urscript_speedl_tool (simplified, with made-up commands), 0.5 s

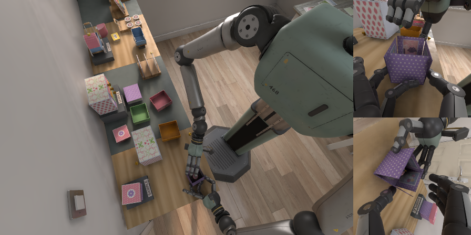R 74 914 90, -16 55 -82, -11 -83 -54, 71, tips 0 -44 145, 23 44 147, 0 44 147, -23 44 146. L 121 965 28, -45 35 82, 88 0 48, 74, tips 0 38 144, 23 -99 132, 0 -54 147, -23 10 134. Base. Camera 1003, -1 92 39, 100 1 0

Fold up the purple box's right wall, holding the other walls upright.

right: speedl(in_tool([0.006, -0.024, 0.017, 0.00, 0.00, 0.00]), a=5)
right: rq_move(108)
right: set_thumb([0.000, -0.002, 0.000])
right: set_index([0.000, 0.000, 0.000])
right: set_middle([0.000, 0.000, 0.000])
right: set_ring([0.000, 0.000, 0.000])
left: speedl(in_tool([0.000, 0.000, 0.000, 0.00, 0.00, 0.00]), a=5)
left: rq_move(136)
left: set_thumb([0.000, -0.016, 0.002])
left: set_index([0.000, 0.000, 0.000])
left: set_middle([0.000, 0.000, 0.000])
left: set_ring([0.000, -0.005, 0.000])
set_base([0.000, 0.000, 0.000])
